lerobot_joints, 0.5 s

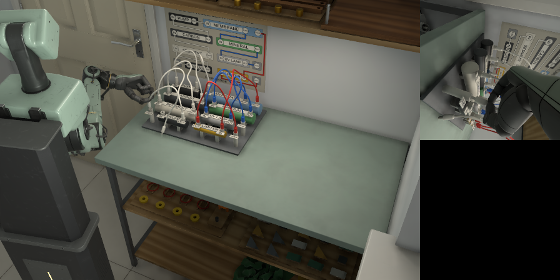R joints -21 42 62 -72 -101 5, 706 -5 129, -38 -81 -44, 90 -43 1, 0, tips 22 48 130, 25 64 130, 8 54 75, -13 51 67. Torso joints 576. Base. Camera -783 -624 1249, 74 18 -65, 21 -98 -4
{"j1.pos": -20.7, "j2.pos": 42.4, "j3.pos": 62.1, "j4.pos": -71.7, "j5.pos": -100.5, "j6.pos": 4.7, "grip.pos": 0, "thumb_x.pos": 21.8, "thumb_y.pos": 47.8, "thumb_z.pos": 129.9, "index_x.pos": 25.0, "index_y.pos": 64.2, "index_z.pos": 130.2, "middle_x.pos": 7.9, "middle_y.pos": 53.8, "middle_z.pos": 75.5, "ring_x.pos": -13.4, "ring_y.pos": 51.5, "ring_z.pos": 67.3, "t1.pos": 575.7, "forward.pos": 0.0, "left.pos": 0.0, "turn_left.pos": 0.0}

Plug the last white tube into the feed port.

{"j1.pos": -20.7, "j2.pos": 42.5, "j3.pos": 61.2, "j4.pos": -71.5, "j5.pos": -100.4, "j6.pos": 5.3, "grip.pos": 0, "thumb_x.pos": 26.6, "thumb_y.pos": 72.8, "thumb_z.pos": 112.5, "index_x.pos": 30.0, "index_y.pos": 42.8, "index_z.pos": 115.8, "middle_x.pos": 7.8, "middle_y.pos": 54.3, "middle_z.pos": 74.9, "ring_x.pos": -13.9, "ring_y.pos": 52.0, "ring_z.pos": 66.9, "t1.pos": 575.4, "forward.pos": 0.1, "left.pos": 0.0, "turn_left.pos": 0.0}
